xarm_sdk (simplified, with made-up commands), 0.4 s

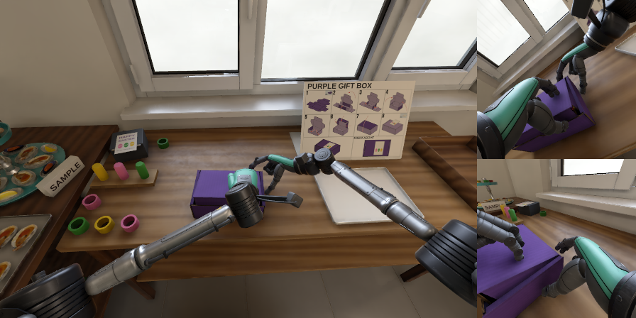R 567 -106 49, -20 62 -76, 88 45 14, 88, tips 15 -5 124, 23 98 125, 6 98 125, -10 40 66, -21 39 60. L 476 -60 97, 23 -5 -97, -97 5 -23, 62, tips 15 -9 124, 24 -84 125, 6 -88 125, -10 -39 64, -21 -40 58. Base. Head -3 40. Camera 119 -5 589, 71 -5 -70, -6 -100 0
right.set_servo_cartesian([567.2, -106.0, 49.4, 169.9, -39.5, 123.4])
right.set_gripper_position(779)
right.move_thumb(15.0, -4.7, 124.2)
right.move_index(23.5, 98.3, 125.3)
right.move_middle(6.3, 98.3, 125.4)
right.move_ring(-9.7, 40.1, 65.8)
right.move_little(-21.0, 39.4, 59.6)
left.set_servo_cartesian([475.8, -60.3, 96.7, -166.7, -2.3, -93.5])
left.set_gripper_position(549)
left.move_thumb(14.6, -9.4, 124.3)
left.move_index(24.0, -84.4, 125.1)
left.move_middle(6.5, -88.5, 125.2)
left.move_ring(-9.7, -39.2, 64.2)
left.move_little(-21.4, -40.1, 57.7)
base.move(0.0, 0.0, 0.0)
head.move(-3.4, 39.8)

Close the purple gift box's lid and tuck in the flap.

right.set_servo_cartesian([567.3, -105.8, 49.4, 169.9, -39.5, 123.4])
right.set_gripper_position(778)
right.move_thumb(15.0, -4.6, 124.2)
right.move_index(23.3, 98.3, 125.3)
right.move_middle(6.3, 98.4, 125.4)
right.move_ring(-9.9, 40.1, 65.1)
right.move_little(-21.5, 39.6, 59.7)
left.set_servo_cartesian([463.1, -60.0, 80.6, -167.1, -2.2, -93.4])
left.set_gripper_position(655)
left.move_thumb(14.8, -2.6, 124.2)
left.move_index(24.0, -91.7, 125.2)
left.move_middle(6.5, -91.6, 125.2)
left.move_ring(-9.7, -40.0, 65.4)
left.move_little(-21.4, -39.0, 59.0)
base.move(0.1, 0.0, 0.0)
